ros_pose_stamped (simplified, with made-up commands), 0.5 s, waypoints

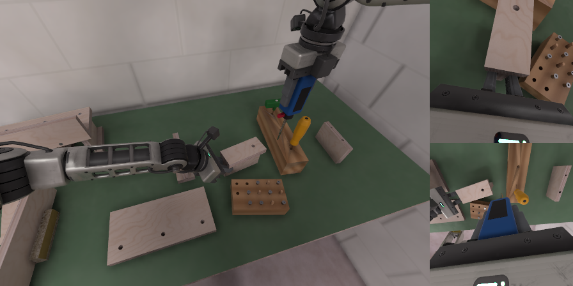R 480 -185 270, 0 1 -100, 40 -92 -1, 42. L 432 -34 47, 31 -63 -71, -89 -45 0, 17. Base. Head 0 50. Camera 117 1 534, 64 0 -77, 1 -100 0
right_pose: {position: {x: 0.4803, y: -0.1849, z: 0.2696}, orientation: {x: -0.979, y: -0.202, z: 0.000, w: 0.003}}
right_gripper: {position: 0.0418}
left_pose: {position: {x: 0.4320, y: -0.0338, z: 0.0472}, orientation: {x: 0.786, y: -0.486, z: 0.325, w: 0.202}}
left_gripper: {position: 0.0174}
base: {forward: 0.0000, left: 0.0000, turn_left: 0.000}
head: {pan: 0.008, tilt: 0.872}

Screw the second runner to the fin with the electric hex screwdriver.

right_pose: {position: {x: 0.3784, y: -0.1336, z: 0.2370}, orientation: {x: -0.947, y: -0.323, z: 0.000, w: 0.001}}
right_gripper: {position: 0.0318}
left_pose: {position: {x: 0.4318, y: -0.0336, z: 0.0473}, orientation: {x: 0.786, y: -0.486, z: 0.325, w: 0.202}}
left_gripper: {position: 0.0000}
base: {forward: -0.0001, left: 0.0000, turn_left: 0.000}
head: {pan: 0.010, tilt: 0.872}
